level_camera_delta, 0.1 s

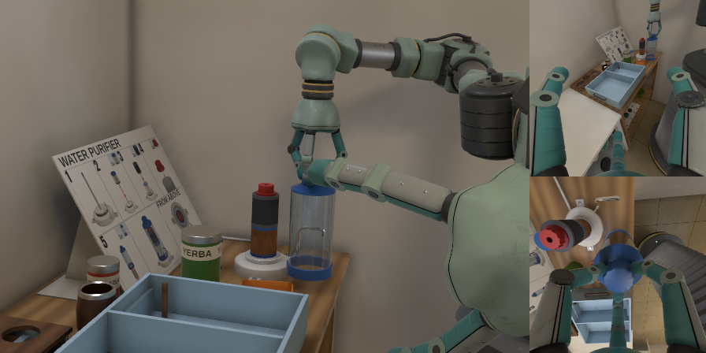R 104 272 1209, 0 100 0, 67 0 -74, 39, tips 0 -27 145, 26 14 146, -22 14 146. L 109 143 435, -37 28 89, 83 -34 45, 142, tips 0 82 147, 71 -41 147, -71 -41 147. Base. Camera 498, 1 22 97, 100 -4 0

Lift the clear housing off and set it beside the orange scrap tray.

R500528499500510500485t500512495i482490492m517491492 L500500500500500500500 B500500500
